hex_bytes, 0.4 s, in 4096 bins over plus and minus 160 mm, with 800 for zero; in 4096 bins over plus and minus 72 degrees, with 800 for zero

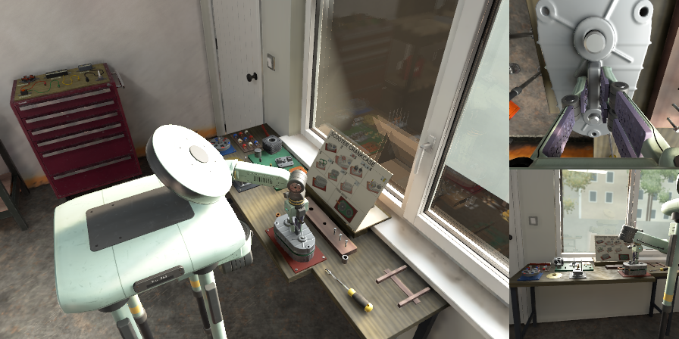R 125 1100 1051, 0 100 0, 90 0 44, 14. Base. Camera 1209, -3 60 80, 100 4 0

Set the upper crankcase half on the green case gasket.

7FE801894800800800FF3800800800
